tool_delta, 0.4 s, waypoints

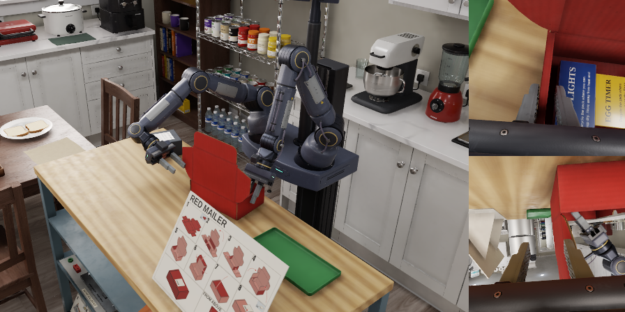R -196 949 1625, 73 34 -59, 62 0 78, 44. L 75 1022 1528, -36 82 -45, -78 0 62, 21. Base. Camera 1075, 1 48 88, 100 -2 0

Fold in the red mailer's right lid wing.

R474531534500500500501 L500500501500500500480 B500500500
